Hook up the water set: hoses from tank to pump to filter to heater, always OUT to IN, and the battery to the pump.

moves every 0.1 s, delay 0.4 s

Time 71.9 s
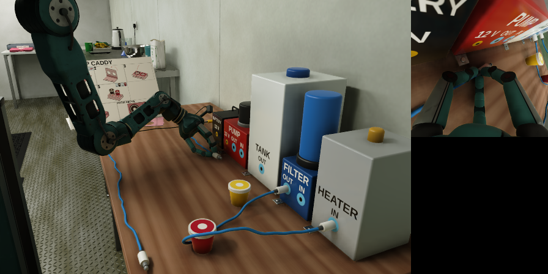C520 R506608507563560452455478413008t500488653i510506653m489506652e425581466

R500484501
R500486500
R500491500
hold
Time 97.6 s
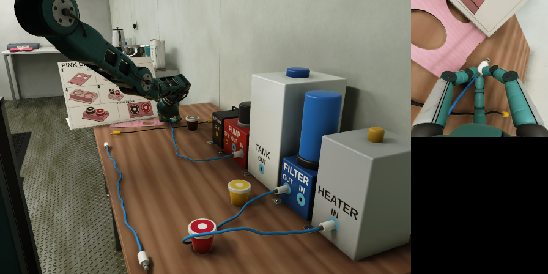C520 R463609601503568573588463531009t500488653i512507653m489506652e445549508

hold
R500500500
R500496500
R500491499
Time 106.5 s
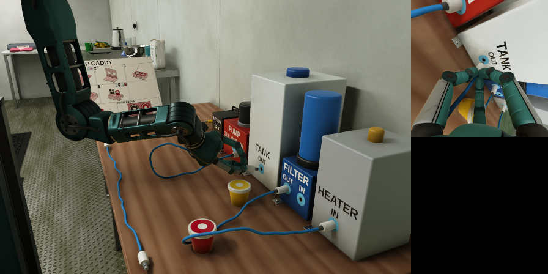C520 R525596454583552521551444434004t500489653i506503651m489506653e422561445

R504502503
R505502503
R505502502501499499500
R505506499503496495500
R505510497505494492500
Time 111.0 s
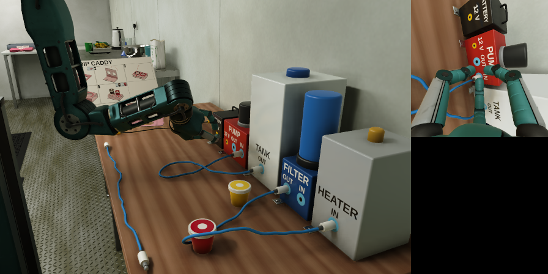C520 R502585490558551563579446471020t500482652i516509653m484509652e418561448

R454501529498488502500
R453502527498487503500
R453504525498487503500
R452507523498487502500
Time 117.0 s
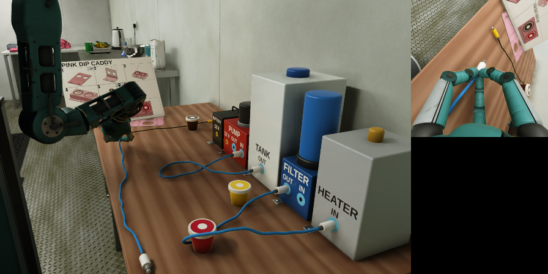C520 R429600521493567574583463541005t500489652i507504651m489506653e403561438

R535488497503519499500
R535488496504519499500
R536489495504518498500
R536489494504518497500
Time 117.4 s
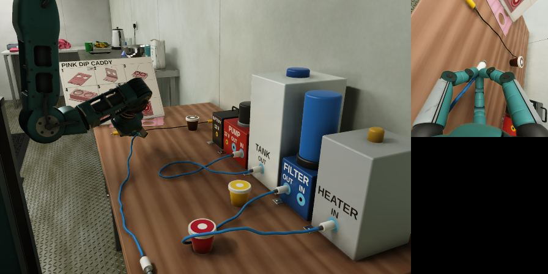C520 R445594520514564575591462516005t500489652i507504651m489506653e401561440

R536489493504519497500
R536489492504519498500
R536490491504518497500
R537492490503518497500
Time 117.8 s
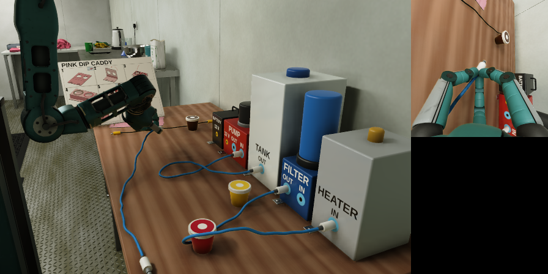C520 R461589518536560572591460488005t500489652i507504651m489506653e401561441

R539495488503519497500
R540499485502519497500
R539503482502519497500
R539509478501518498500t500504498i497498498m507496496
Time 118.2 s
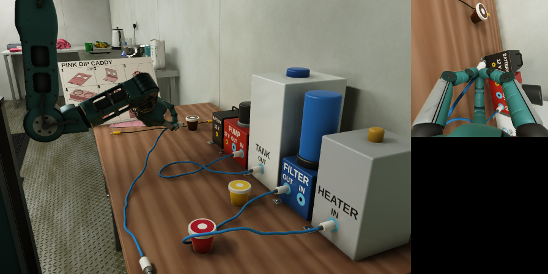C520 R477585514556554562583458462005t500489652i507504651m489506653e402561443

R538516475500517499500t500505498i496498498m508495496
R533522474499515500500
R525525476499511500500
R517523481500508500500
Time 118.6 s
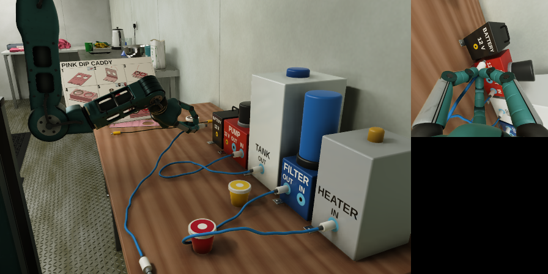C520 R495586505573550546567457440004t500489652i507504651m489506653e404561445

R511518487500505499500
R505511493t500504498m507496496
R501504497500501500500i498499499m506496497
hold
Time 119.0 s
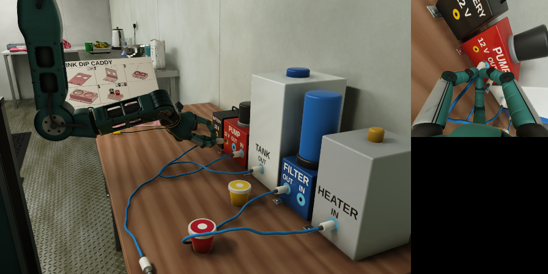C520 R507596495580550532556457429004t500489652i506504651m489506653e407562446

hold
R503499502
R507498503
R507498503
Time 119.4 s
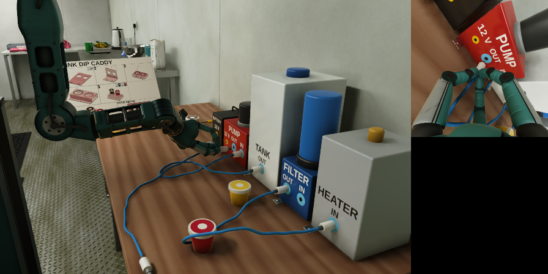C520 R509599493581550530554456428004t500489652i506504651m489506653e407562446

R506500503
R505504502499500500500
R505505502
R506503503
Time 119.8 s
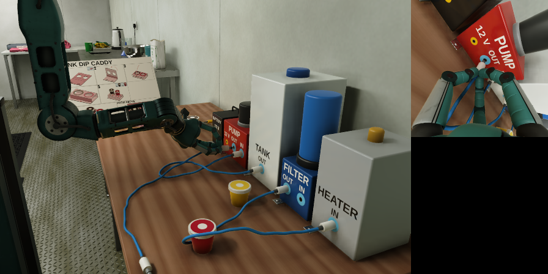C520 R511598494581550530554456428004t500489652i506504651m489506653e409562447

R509501504i497498498m507496496
R512499504i497498499m508496496
R515497505t500505498i497498499
R517496506
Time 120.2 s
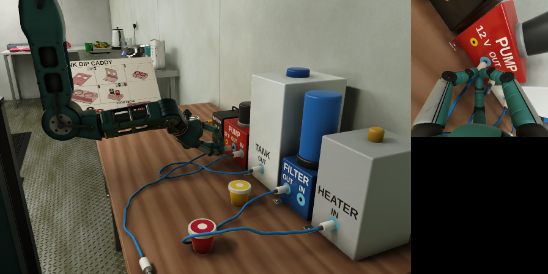C520 R512600495581550530554456429004t500489652i506503650m489506653e412562448

R517495507i497498498
R517496507
R515497505
R504502501
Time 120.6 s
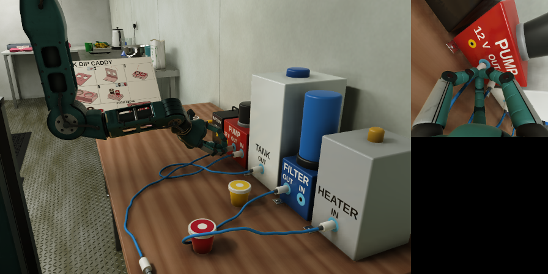C520 R514600495580552530555456429003t500489652i505503650m488507653e415562448

R496502498
R495503498
R496502499
Rm508495496
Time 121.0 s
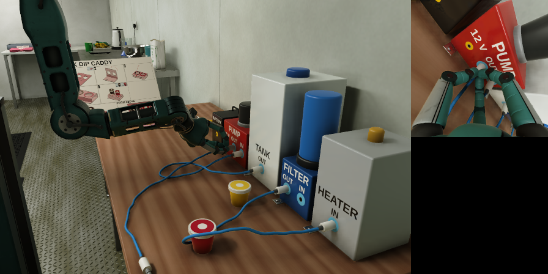C520 R516599496581551530554456429003t500489652i505503650m488507653e416562449

hold
hold
Rt500501499i501500500m504497497
R499502500t500496500i507504502m499501499
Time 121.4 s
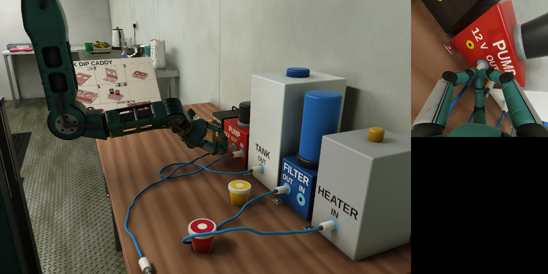C520 R515599495581550530554455428002t500490652i505503650m490506653e414562448

Rt500492500i511506502m494503499
R498501500t500491501i510506502m494504500
Rm494504500
Rm497502501
Rt500500499m499500500
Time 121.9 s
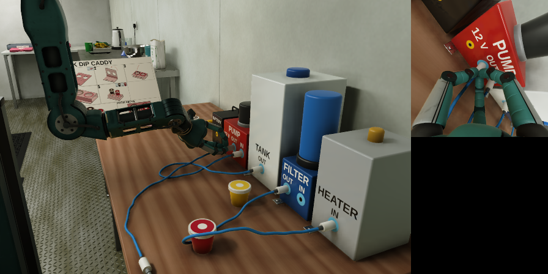C520 R515600495581550530554455428009t500487652i510506651m488507652e414562448

Rt500501500
hold
R498499499
R496497498
R494494498
R493488497
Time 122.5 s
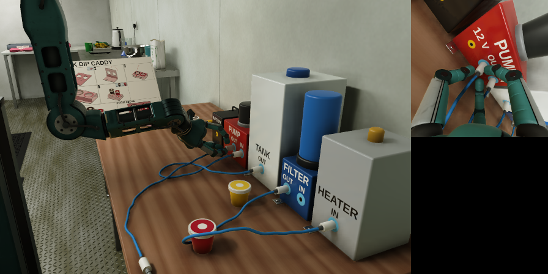C520 R514600495581550530554456428022t500481652i516509652m483510652e414562448

R493483496500501500500m501499500
R497482490500508502500
R499485483500514505500
R499487474501517506500
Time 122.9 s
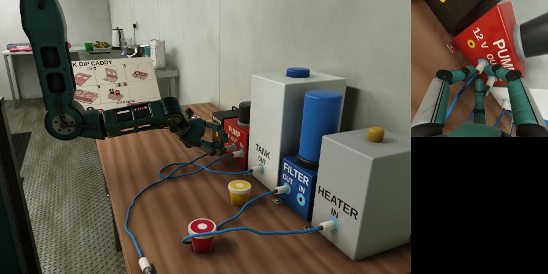C520 R513598495581550530554456428021t500481653i516509652m483510652e411562447

R498488465501518506500
R496489456501518506500
R493490451501518505500i499500500
R490492449501517505500
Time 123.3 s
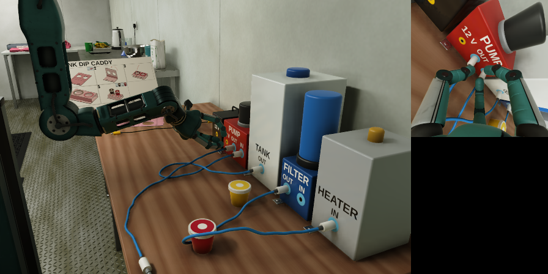C520 R511591489582554519546458421021t500481653i516509652m484509652e408562447

R489495449501516504500
R487497448501515504500
R485499448501515504500
R484501449501514504500
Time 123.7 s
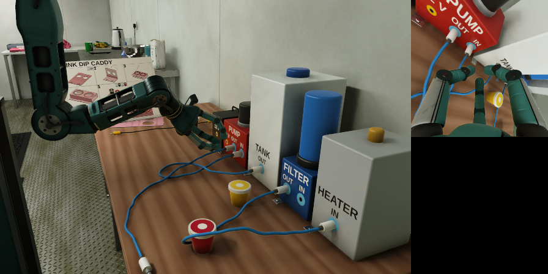C520 R509586469579561499527463411020t500481653i516509652m484509652e403561447

R483502450501514503500
R481504451501514503500
R479505451501514503500
R478506452501515503500
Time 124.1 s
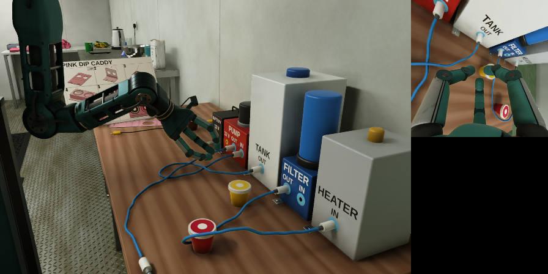C520 R502585446573566483509466406020t500481653i516509652m484509652e399561450

R477508453501515503500
R476511454501515503500
R475512454500515503500
R473514456500516504500
